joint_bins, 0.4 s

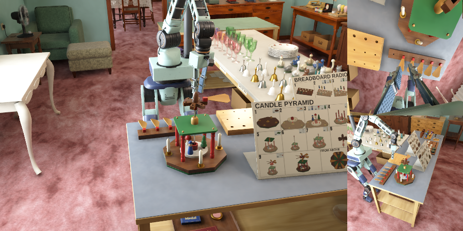R joints -24 26 -20 98 7 64 -26, 485 60 232, -12 -6 -99, 48 -88 0, 24. Torso joints 358. Base. Camera 1824 -276 794, -88 14 -45, 17 99 -2

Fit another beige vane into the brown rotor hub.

125 153 120 149 154 94 169 44 127 128 128 128
